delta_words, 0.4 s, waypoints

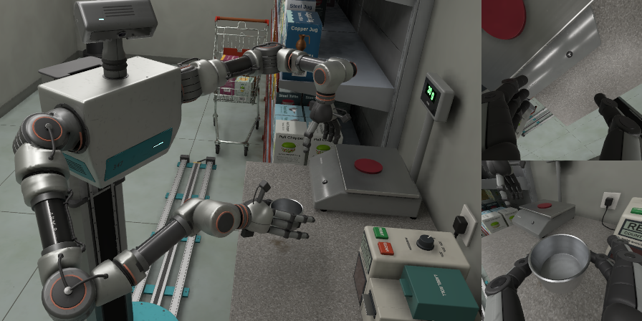R 155 694 980, 77 30 57, 60 -2 -80, 76, tips 0 -50 145, 23 78 145, 0 43 146, -23 78 145. L 296 671 1356, 2 100 0, -74 1 -67, 106, tips 0 63 145, 23 -61 146, 0 -60 146, -23 -61 146. Base. Camera 855, 3 49 87, 100 -5 0

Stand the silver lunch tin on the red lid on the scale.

R up 12 tipaway 0 close 15t500546488i500500500m500435468r500500500 L left 90 up 1 away 5 tipleft 1 close 1t500500500i500499500m500500500r500500500
